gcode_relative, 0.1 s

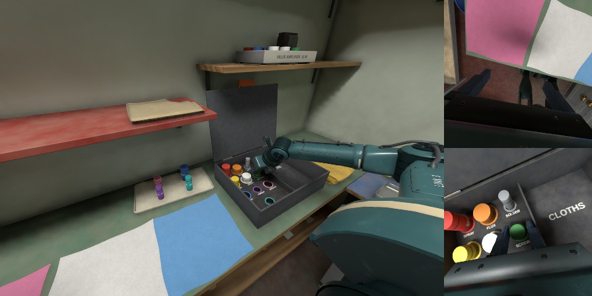R 497 -492 57, 56 -12 -82, -21 -98 0, 34. L 330 269 210, 0 0 -100, 0 -100 0, 110. Base. Head -33 30. Camera 105 -49 497, 73 -47 -50, -55 -84 0

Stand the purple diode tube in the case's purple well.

T1 G91 G1 X-1.6 Y1.2 Z3.1 A0.0 B0.0 C0.0 S43.1
